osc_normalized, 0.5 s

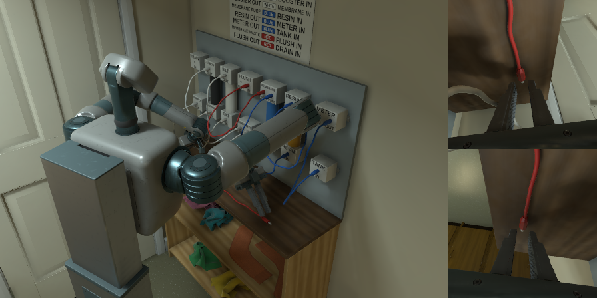R 442 -259 47, -22 -60 -76, 94 -35 0, 21. L 643 288 47, 22 60 -77, -94 34 0, 22. Base. Camera -621 -749 1042, 72 46 -52, 52 -85 -2

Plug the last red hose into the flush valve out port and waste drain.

[0.000, 0.001, -0.139, 0.000, 0.000, 0.000, 0.67, 0.000, 0.004, -0.144, 0.000, 0.000, 0.000, 0.66, 0.000, 0.000, 0.000]
